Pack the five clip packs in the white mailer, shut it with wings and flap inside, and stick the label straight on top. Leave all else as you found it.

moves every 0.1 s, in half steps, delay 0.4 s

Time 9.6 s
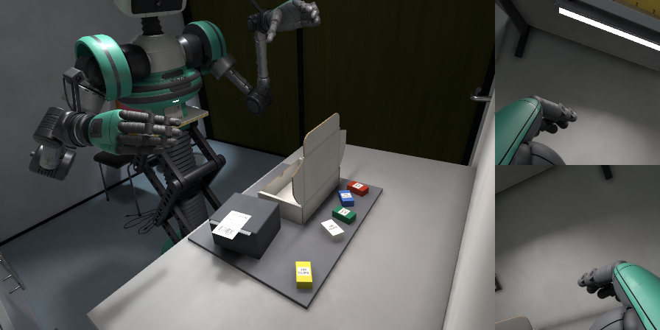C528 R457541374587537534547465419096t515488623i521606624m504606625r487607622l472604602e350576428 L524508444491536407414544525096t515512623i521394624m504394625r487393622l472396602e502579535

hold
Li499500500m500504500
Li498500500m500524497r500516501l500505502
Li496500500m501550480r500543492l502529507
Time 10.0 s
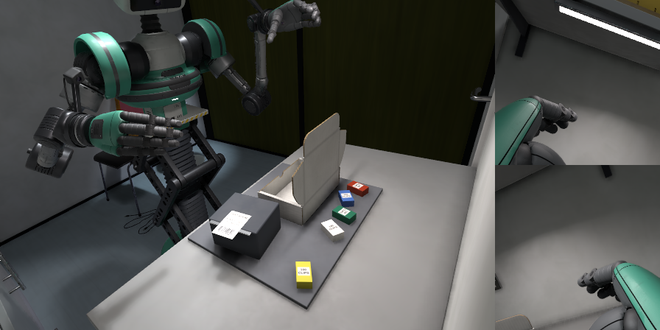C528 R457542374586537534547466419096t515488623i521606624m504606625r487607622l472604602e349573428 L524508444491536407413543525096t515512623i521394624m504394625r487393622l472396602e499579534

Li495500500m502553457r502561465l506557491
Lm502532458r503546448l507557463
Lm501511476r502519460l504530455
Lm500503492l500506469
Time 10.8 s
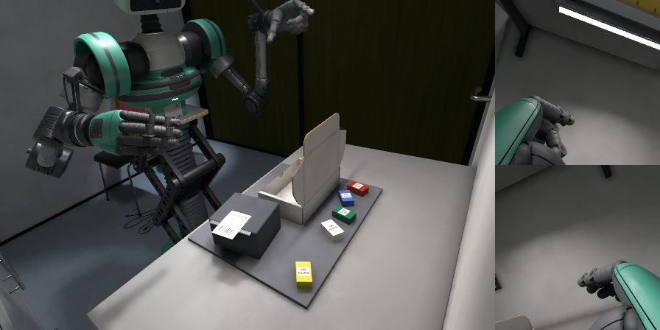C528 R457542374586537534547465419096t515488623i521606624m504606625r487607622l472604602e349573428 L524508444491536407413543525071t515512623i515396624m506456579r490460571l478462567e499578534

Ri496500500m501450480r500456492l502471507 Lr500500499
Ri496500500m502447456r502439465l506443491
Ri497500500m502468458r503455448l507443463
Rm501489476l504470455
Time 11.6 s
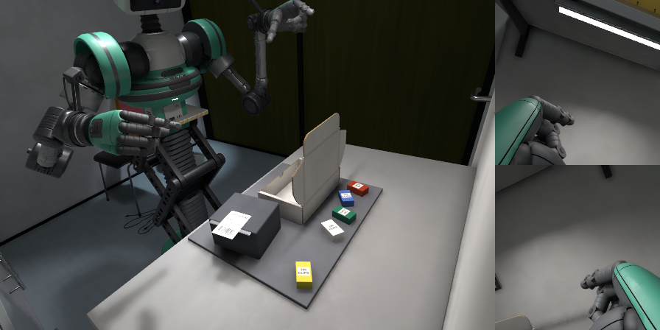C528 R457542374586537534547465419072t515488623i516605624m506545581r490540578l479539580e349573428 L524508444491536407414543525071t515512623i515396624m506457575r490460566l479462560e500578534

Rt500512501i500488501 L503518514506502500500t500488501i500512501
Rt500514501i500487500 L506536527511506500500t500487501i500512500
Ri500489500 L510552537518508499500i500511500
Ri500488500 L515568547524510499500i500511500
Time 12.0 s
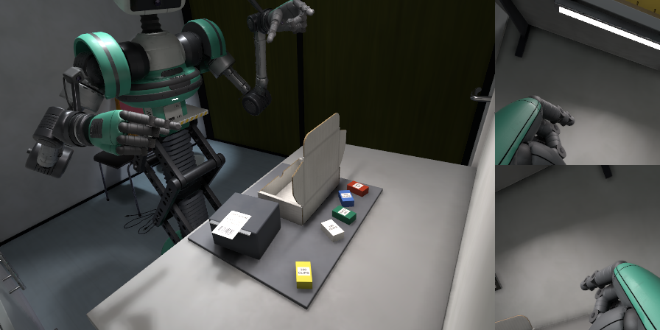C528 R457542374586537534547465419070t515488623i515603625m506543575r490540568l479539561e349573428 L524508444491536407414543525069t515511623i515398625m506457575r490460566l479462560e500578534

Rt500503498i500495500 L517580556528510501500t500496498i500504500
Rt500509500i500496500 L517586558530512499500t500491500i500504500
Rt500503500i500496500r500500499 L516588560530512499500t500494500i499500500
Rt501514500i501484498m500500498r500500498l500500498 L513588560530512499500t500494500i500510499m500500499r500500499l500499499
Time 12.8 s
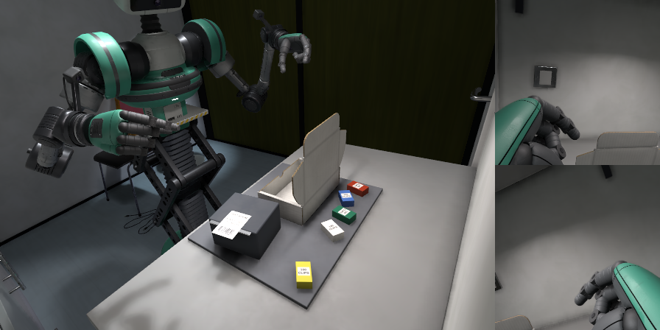C528 R457542374586537534547465419036t515510625i516578625m506543574r490540566l479539560e349573428 L529537463481563424418532547037t515490625i515419626m506457575r490460566l479461560e498582558

L503568550525510501500
L503550535518506499500
L502534523513504499500
L503516511
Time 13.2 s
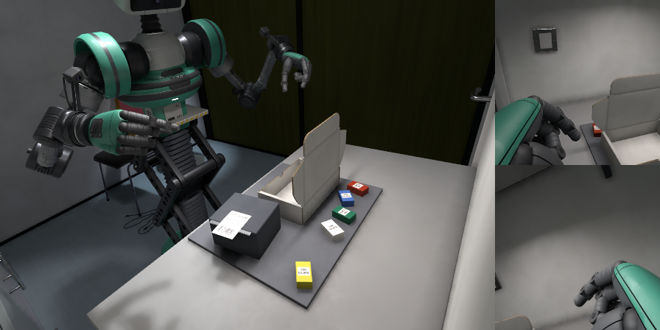C528 R457542374586537534547465419032t515514625i515579626m506543574r490540566l479539560e349573428 L530556477475576440423522560033t515487625i515421625m506457574r490460566l478461559e492582573

L501506504503502500500
hold
hold
hold
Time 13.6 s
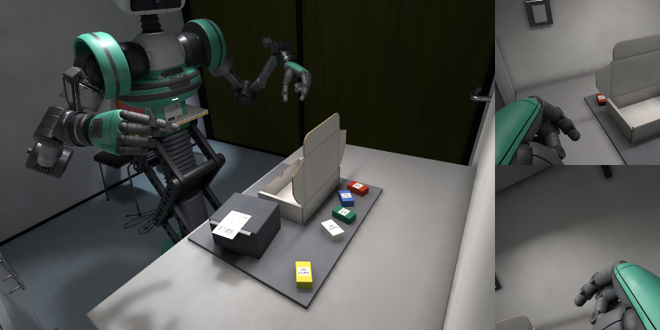C528 R457542374586537534547465419032t515515625i515579626m506543574r490540566l479539560e349573428 L531566484473583451426514565032t515486625i515420625m506457574r490460566l478461559e489581581

R500496500501500499500 L500498500
R500490503506500494500
R503482506513498490500e499498499
R505470511523498484500e494496497
R507460516533496477500e494496497
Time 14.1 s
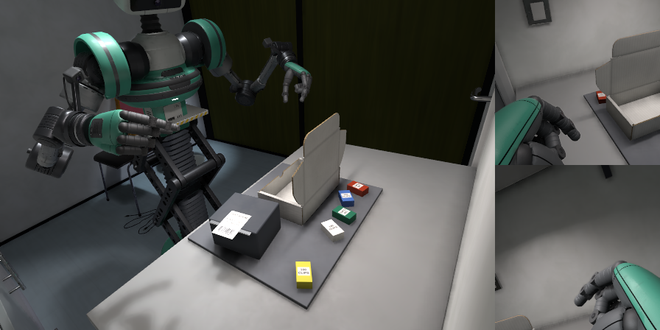C528 R457542374586537534547465419032t515515625i515579626m506543574r490540566l479539560e349573428 L531566485473583452426514566032t515486625i515420625m506457574r490460566l478461559e489581581

R505450517542494471500e497496497
R503440514552492467500e497494497
R500434514562488463500e497494497
R496428510570486458500e497494497
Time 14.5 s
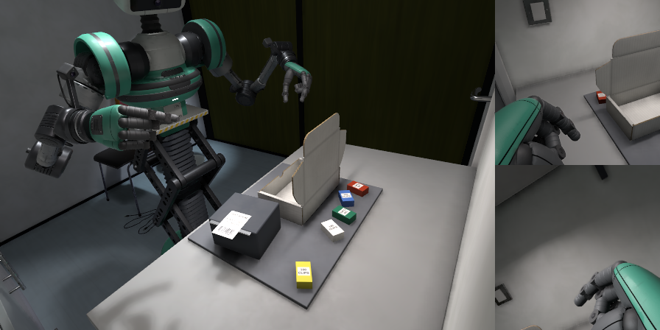C528 R458536376589524539545472415032t515515625i515579626m506543574r490540566l479539560e349573428 L531566485473583452426514566032t515486625i515420625m506457574r490460566l478461559e489581581

R490426504579482455500e497494497
R485428495589478454500e496494496
R481432485597474454500e496494496
R479442475604470453500e496492496
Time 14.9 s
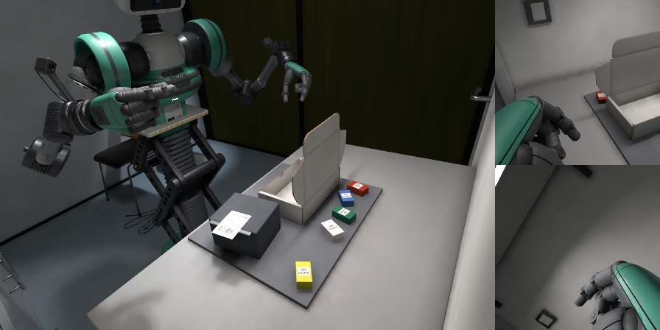C528 R458522380587484547547495412032t515515625i515579626m506543574r490540566l479539560e348572427 L531566485473583452426514566032t515486625i515420625m506457574r490460566l478461559e489581581

R480454467610468450500e494492494
R481474457617464449500
R484494452621460450500
R493512452626458452500
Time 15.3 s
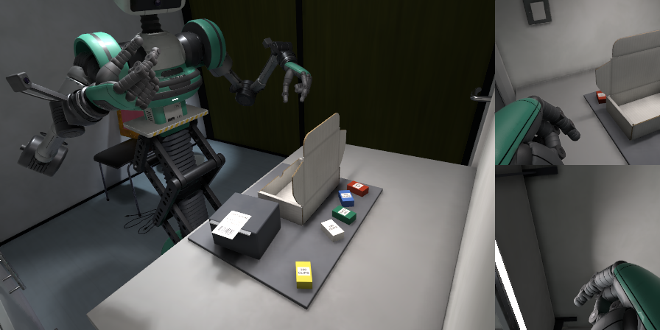C528 R454505377565431531566531431032t515515625i515579626m506543574r490540566l479539560e347570426 L531566485473583452426514566032t515486625i515420625m506457574r490460566l478461559e489581581

R501534455630460451500
R509554463633460451500
R518572475633462453500
R524586491633466456500e492484494
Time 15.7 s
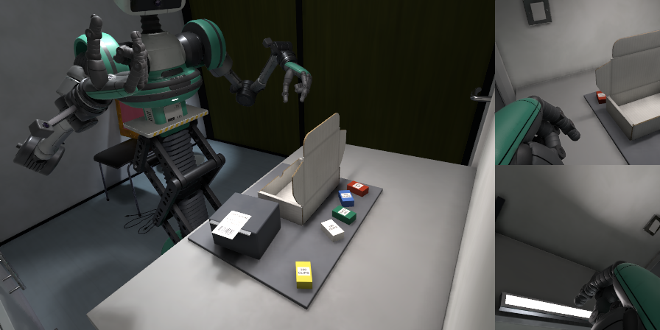C528 R449500366534411471591539487032t515515625i515579626m506543574r490540566l479539560e346569425 L531566485473583452426514566032t515486625i515420625m506457574r490460566l478461559e489581581

R528594509632470459500e490482493
R529596528631474463500e494486494
R530598543628480469500e494488494
R528592559625486474500e495486491
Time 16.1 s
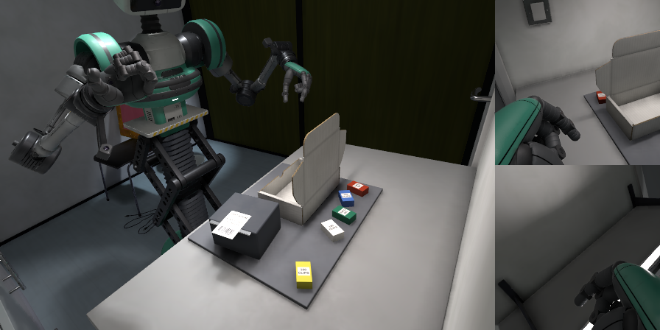C528 R452514356528462412594493533032t515515625i515579626m506543574r490540566l479539560e345566423 L531566485473583452426514566032t515486625i515420625m506457574r490460566l478461559e489581581

R525586570619492480500e495486491
R519578578613496486500e494488494
R514566581605498491500e494488494
R507556582596502496500e494488494
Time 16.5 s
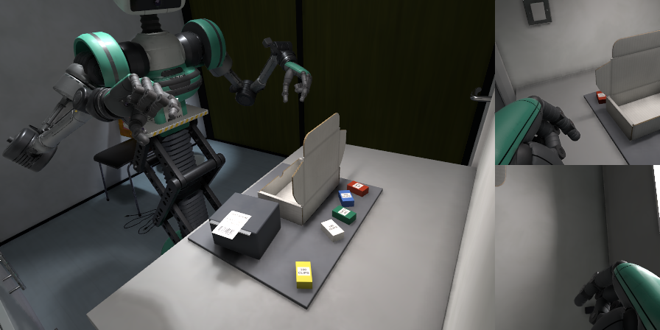C528 R458538363544539419581443516032t515515625i515579626m506543574r490540566l479539560e343564422 L531566485473583452426514566032t515486625i515420625m506457574r490460566l478461559e489581581

R503548578586504501500e496490496
R500538572576504505500e496490496
R496530565566504506500e499492496
R495522555555506508500e497494494
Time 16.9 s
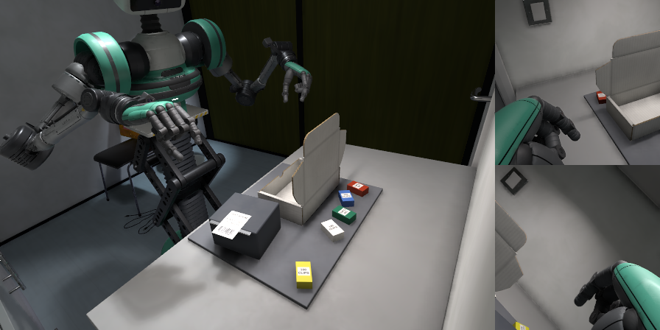C528 R462556382551581471575442469032t515515625i515579626m506543574r490540566l479539560e342561421 L531566485473583452426514566032t515486625i515420625m506457574r490460566l478461559e489581581

R493516545544506508500e499494496
R495510535532504505500e497494497
R497508525523502503500
R498504513511500503500
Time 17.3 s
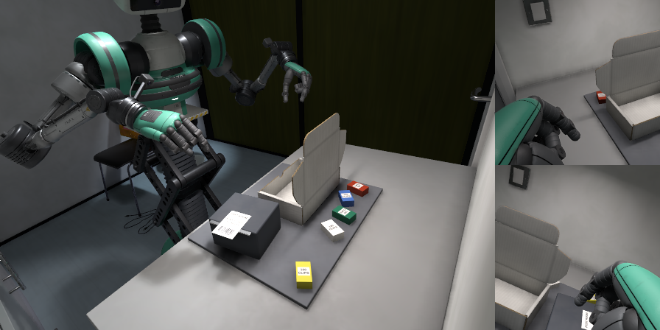C528 R462564398548586515575469441032t515514625i515579626m506543574r490540566l479539560e342560421 L531566485473583452426514566032t515486625i515420625m506457574r490460566l478461559e489581581

R500498503504500502500
hold
R500500500
hold
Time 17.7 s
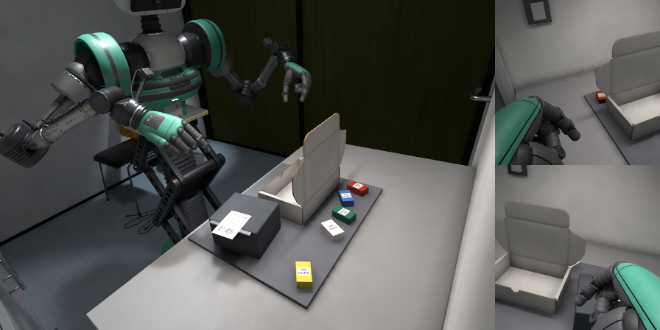C528 R461566406545583532574485434032t515515625i515579626m506543574r490540566l479539560e341559420 L531566485473583452426514566032t515486625i515420625m506457574r490460566l478461559e489581581

B501499500
B506497501
B514492503
B523487504
B531482505
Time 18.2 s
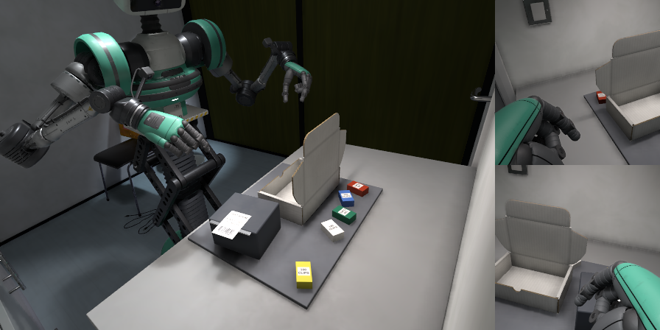C528 R461566406545583533574486434032t515515625i515579626m506543574r490540566l479539560e342559420 L531566485473583452426514566032t515486625i515420625m506457574r490460566l478461559e489581581

B536479506
B540477507
B541477508
B539478507
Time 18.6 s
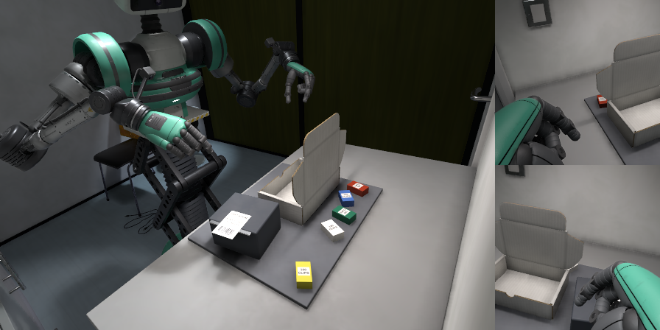C528 R464566400545583533574486435032t515515625i515579626m506543574r490540566l479539560e344559414 L533566479473583451426514565032t515486625i515420625m506457574r490460566l478461559e491581576

B535480507
B530483505
B524486504
B516491503
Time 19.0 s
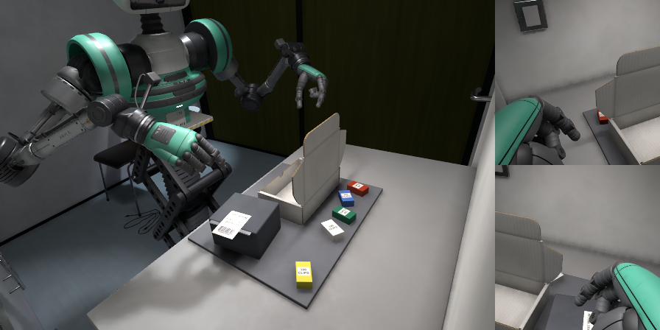C528 R473566381544583534576486436032t515515625i515579626m506543574r490540566l479539560e352559395 L540566462474583451424514564032t515486625i515420625m506457574r490460566l478461559e496581559

hold
hold
hold
hold
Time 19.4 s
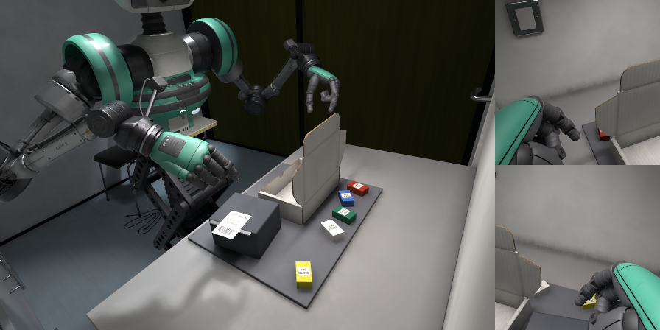C528 R479567369543583535577486437032t515515625i515579626m506543574r490540566l479539560e359559379 L546566450475583451423514563032t515486625i515420625m506457574r490460566l478461559e500581546

hold
hold
hold
hold
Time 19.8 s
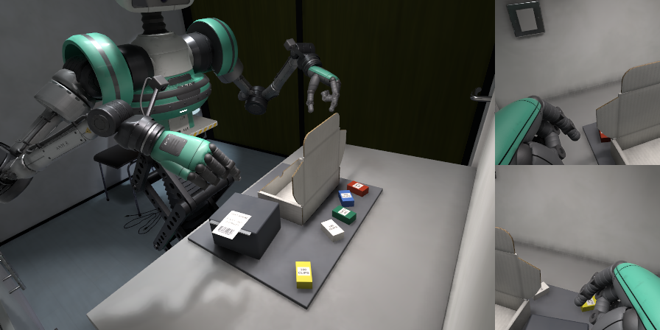C528 R480566369544583535577486437032t515515625i515579626m506543574r490540566l479539560e360559377 L546566451475583450423514562032t515486625i515420625m506457574r490460566l478461559e500581545

hold
R507504493500496500500t500503500i499498500 L507504490500502500500t500506500i500494500
R519514482501492501500t500508499i500494499m500500499r500500499l500500499 L519512476501506501500
R535524464503488503500t500503500i500498500m500501500r499500500 L533524457503512503500
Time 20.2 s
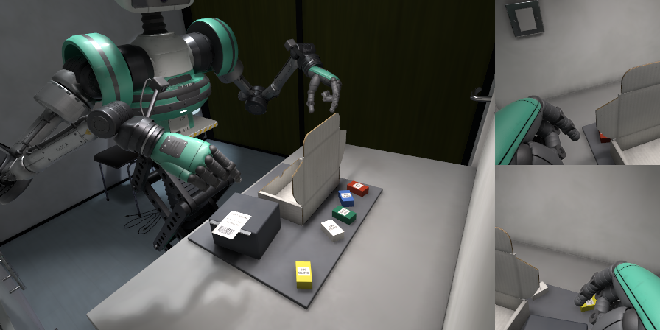C528 R480566368543583535577486437032t515515625i515579626m506543574r490540566l479539560e360559377 L546566450475583451423514563032t515486625i515420625m506457574r490460566l478461559e500581545

R548534452503484503500m500500501r499500500l501500500 L545534440503516503500
R558540442501478504500t500498500m500500501r500500501 L552540430503518503500
R564544439503476506500 L555542425503520503500
R566544439503476506500 L554544421503520503500
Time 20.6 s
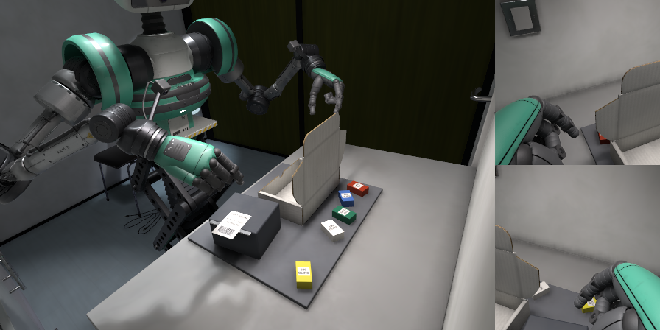C528 R482568366541583537579487440025t515519624i515575625m506543574r490540566l479539559e362558376 L548568448473583452425513565040t515491625i515415625m506457574r490460566l478461559e502581543

R566546439501476504500 L550544419503520503500
R565548441501476504500 L537548417503520503500
R562548446501476504500 L520550420503520503500
R553546457501480504500 L502550429503516503500
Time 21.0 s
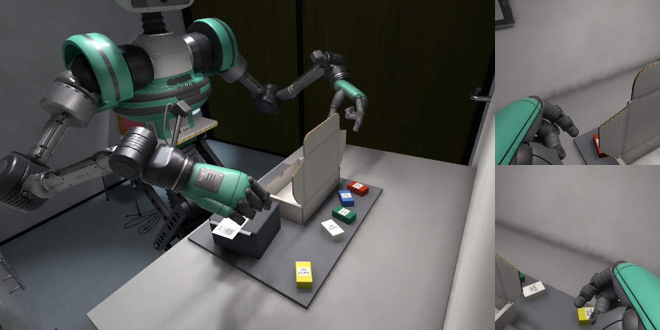C528 R494577354532584545588491453027t515518624i515576626m506543575r490540566l479539560e377561370 L559576433464584459435509575041t515491625i515415625m506457574r490460566l478461559e513578532

R542544468500486503500 L489546445504512502500
R526534484499492501500 L487534466
R513520496499496501500 L489520483500502500500
R503508500 L493508496
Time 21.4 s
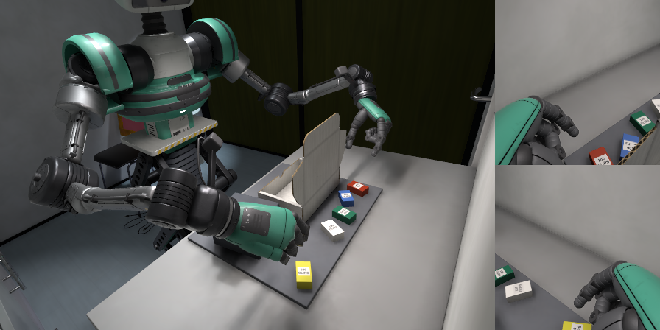C528 R507587342521584551595495469027t515518624i515576626m506543575r490540566l479539560e401563367 L565586416456584467447505585041t515491625i515415625m506457574r490460566l478461559e520574515

L496502498
R500500500
hold
R500502500 L500502500
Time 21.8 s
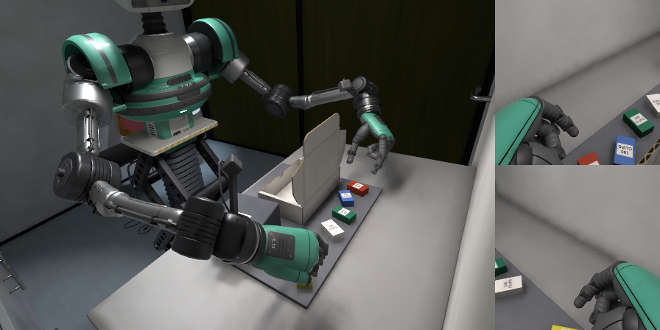C528 R512593339516584552597497475027t515518624i515576626m506543575r490540566l479539560e413561368 L563593410454584471451503587041t515491625i515415625m506457574r490460566l478461559e520574507

R501510501 L499510499500502500500
R501520504 L496520496
R503536506 L493536490500502500500
R504548504 L492550489500502500500
R506548506501500499500 L492548489
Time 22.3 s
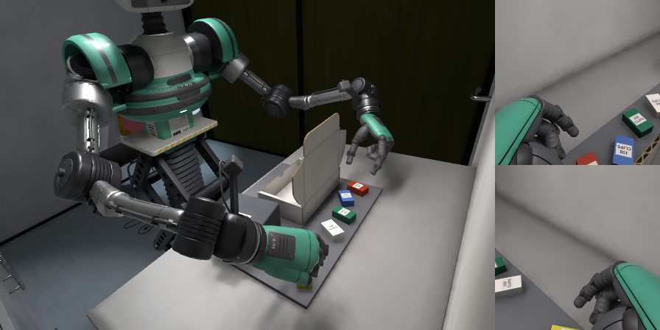C528 R512593339516584552597497475027t515518624i515576626m506543575r490540566l479539560e413562368 L563593410454584470450504587041t515491625i515415625m506457574r490460566l478461559e520574507

R504538507 L492540491
R501524507 L493526496
R501512504 L496514498
R500504503
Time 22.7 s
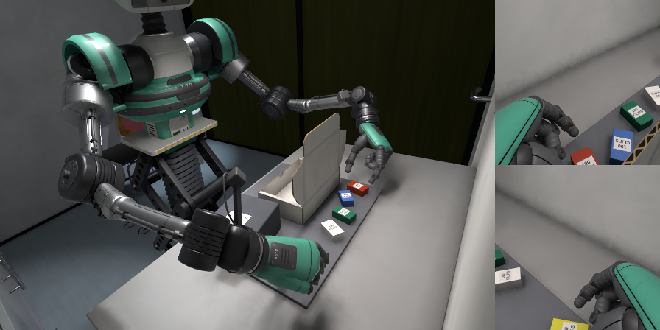C528 R512600340516584552597497475027t515518624i515576626m506543575r490540566l479539560e414563370 L562600408453584471452503588041t515491625i515415625m506457574r490460566l478461559e518575506

L500502500
R500500500
hold
Rt500503500i500497500 Lt500497500i500503500
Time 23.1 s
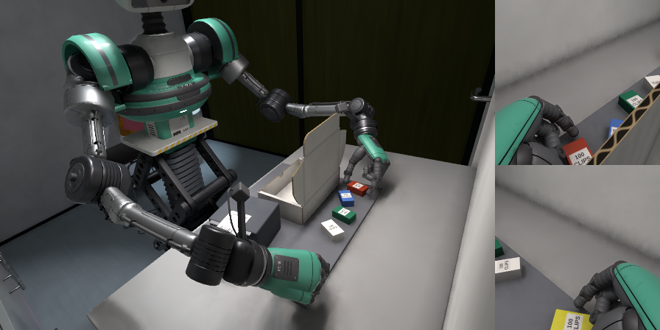C528 R513606341517584552597496475027t515518624i515576626m506543575r490540566l479539560e415565371 L560607407453584471452504588041t515491625i515415625m506457574r490460566l478461559e517577505

Rt500505500i500495500 Lt500495500i500505500
Ri500495500 Li500505500
Rt500504500i500495500 Lt500496500i500505500
Rt500504500i500495500 Li500505500
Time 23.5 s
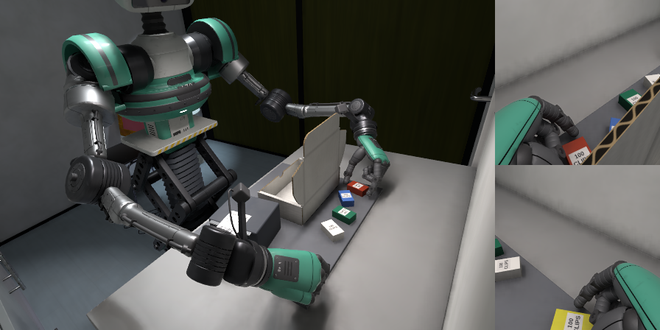C528 R513606341517584552597496475027t515518624i515576626m506543575r490540566l479539560e415565371 L560607407453584471452504588041t515491625i515415625m506457574r490460566l478461559e517577505

Ri500494500 Lt500497500i500505500
Rt500504500i500494500 Lt500497500i500501500
Rt500504500i500497500 Lt500496500i500499500
Rt500501500i500497499 Lt500499500i500502500
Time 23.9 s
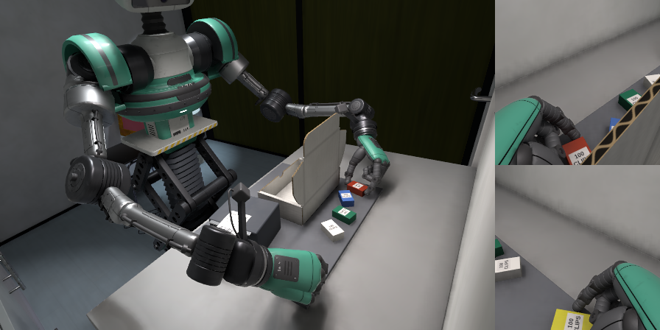C528 R513606341517584552597496475019t515523624i515570626m506543575r490540566l479539560e415565371 L560607407453584471452504588032t515486625i515421625m506457574r490460566l478461559e517577505

Rt501505499i501492498m500500499r500500499l500500499 Lt500494499i500508499m500500499r500500499l501500499
Rt501510497i501488496m500500497r500500497l500500497 Lt501490498i501513498m500500497r500500497l501500497
Rt501513497i502486496 Lt501487498i502513498m500500497
Rm500500497r500500497l501500497 Lt501486498i502513498m500500497r500500497l501500497
R499494501t501513497m500500497r500500497 L500494500i501513498m500500497r500500497
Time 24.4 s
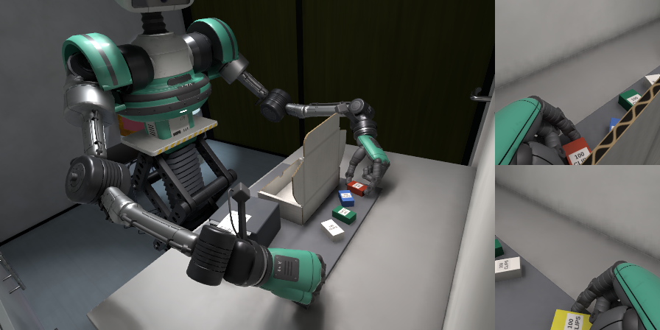C528 R513606341517584552597496475014t515526625i515567626m506544575r490540566l479539560e415565371 L560607407453584471452504588029t515484625i515423625m506457574r490460566l478461559e517577505

R499490499i501488497m500500497r500500497l501500498 L501488501m500500497l500500498
R497478494m500500497r500500497l500500498 L504476504m500500497r500500497l500500498
R497468491 L506468506
R497466491m500500497r500501497l500500498 L507468504m500500497r500499497l500499498
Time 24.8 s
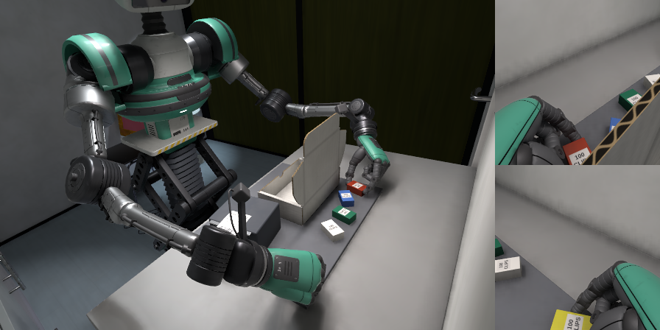C528 R513606341517584552597496475013t515526624i516564625m506544572r490540563l479539557e415565371 L560607407453584471452504588027t515482624i516425625m506457570r490460562l479461556e517577505

R497474491 L507476504
R499486496m500500497r500501498l500501498 L504486504500502500500
L501494501m500499498r500499499l500499499
Rm500501498r499501499l500501499
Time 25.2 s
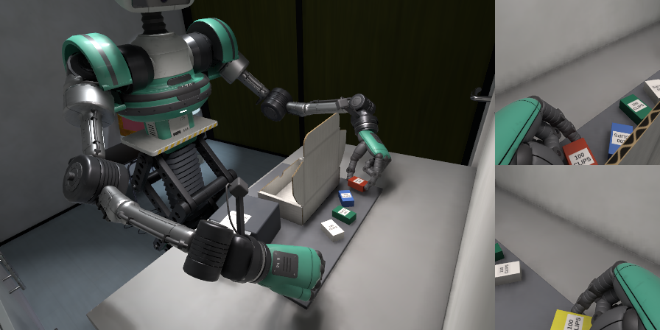C528 R513603340517584552597496475013t515526624i515564625m506544568r490540560l479539554e415564370 L561603407454584471452504588027t515482624i515425625m506457567r490460559l479460553e518576506

hold
L499498501500498500500m500499499r499499499
Rm500500499r500501499l500501499 L498498513500494500500
L499498528500490500500
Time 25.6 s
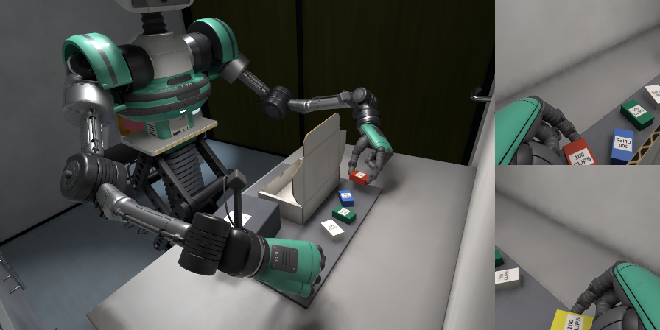C528 R512599339517584552597496475013t515526624i515564625m506544564r490541557l479540552e415563370 L562600408453584471453504588027t515482624i515425625m506456564r490459557l478459552e519575506

L497494549499480501500
L491490566497472503500
L483488575497468503500e454532582
L474484572499466501500
